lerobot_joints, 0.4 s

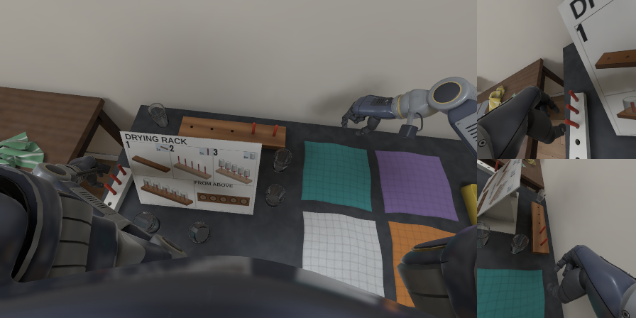R joints 72 69 -91 83 97 -60 -52, 494 -301 252, 0 -1 -100, 57 82 0, 14, tips 15 26 124, 15 68 126, 6 44 74, -10 40 66, -21 39 59. L joints 105 -3 -42 103 15 -73 -41, 292 479 141, -12 4 -99, -90 -43 9, 13, tips 15 -27 124, 15 -66 125, 6 -44 74, -10 -40 66, -22 -39 60. Torso joints 761. Base. Head 6 64. Camera 94 5 800, 43 4 -90, 10 -99 0
{"right_j1.pos": 71.5, "right_j2.pos": 69.0, "right_j3.pos": -91.4, "right_j4.pos": 82.7, "right_j5.pos": 97.2, "right_j6.pos": -60.4, "right_j7.pos": -51.9, "right_grip.pos": 15, "right_thumb_x.pos": 14.7, "right_thumb_y.pos": 26.4, "right_thumb_z.pos": 124.4, "right_index_x.pos": 14.8, "right_index_y.pos": 67.7, "right_index_z.pos": 125.8, "right_middle_x.pos": 6.5, "right_middle_y.pos": 43.8, "right_middle_z.pos": 74.1, "right_ring_x.pos": -9.6, "right_ring_y.pos": 40.0, "right_ring_z.pos": 65.7, "right_little_x.pos": -21.0, "right_little_y.pos": 39.2, "right_little_z.pos": 59.3, "left_j1.pos": 105.1, "left_j2.pos": -2.9, "left_j3.pos": -42.3, "left_j4.pos": 103.0, "left_j5.pos": 14.7, "left_j6.pos": -73.2, "left_j7.pos": -40.5, "left_grip.pos": 13, "left_thumb_x.pos": 15.2, "left_thumb_y.pos": -27.2, "left_thumb_z.pos": 124.4, "left_index_x.pos": 15.3, "left_index_y.pos": -66.2, "left_index_z.pos": 125.3, "left_middle_x.pos": 6.5, "left_middle_y.pos": -44.0, "left_middle_z.pos": 74.0, "left_ring_x.pos": -10.3, "left_ring_y.pos": -40.3, "left_ring_z.pos": 66.4, "left_little_x.pos": -21.8, "left_little_y.pos": -38.8, "left_little_z.pos": 59.8, "t1.pos": 760.8, "forward.pos": 0.0, "left.pos": 0.0, "turn_left.pos": 0.0, "pan.pos": 5.8, "tilt.pos": 64.2}

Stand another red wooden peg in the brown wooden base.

{"right_j1.pos": 71.5, "right_j2.pos": 69.0, "right_j3.pos": -91.4, "right_j4.pos": 82.7, "right_j5.pos": 97.2, "right_j6.pos": -60.4, "right_j7.pos": -51.9, "right_grip.pos": 15, "right_thumb_x.pos": 14.8, "right_thumb_y.pos": 25.9, "right_thumb_z.pos": 124.5, "right_index_x.pos": 14.7, "right_index_y.pos": 67.5, "right_index_z.pos": 125.7, "right_middle_x.pos": 6.4, "right_middle_y.pos": 43.9, "right_middle_z.pos": 74.3, "right_ring_x.pos": -9.7, "right_ring_y.pos": 39.9, "right_ring_z.pos": 65.7, "right_little_x.pos": -21.6, "right_little_y.pos": 39.0, "right_little_z.pos": 59.4, "left_j1.pos": 104.8, "left_j2.pos": -3.8, "left_j3.pos": -41.2, "left_j4.pos": 99.3, "left_j5.pos": 14.4, "left_j6.pos": -69.4, "left_j7.pos": -42.6, "left_grip.pos": 14, "left_thumb_x.pos": 14.7, "left_thumb_y.pos": -26.4, "left_thumb_z.pos": 124.7, "left_index_x.pos": 15.1, "left_index_y.pos": -66.1, "left_index_z.pos": 125.3, "left_middle_x.pos": 6.4, "left_middle_y.pos": -44.1, "left_middle_z.pos": 73.4, "left_ring_x.pos": -10.3, "left_ring_y.pos": -40.4, "left_ring_z.pos": 66.4, "left_little_x.pos": -21.5, "left_little_y.pos": -38.8, "left_little_z.pos": 59.7, "t1.pos": 760.8, "forward.pos": -0.2, "left.pos": 0.2, "turn_left.pos": 0.0, "pan.pos": 5.8, "tilt.pos": 64.1}
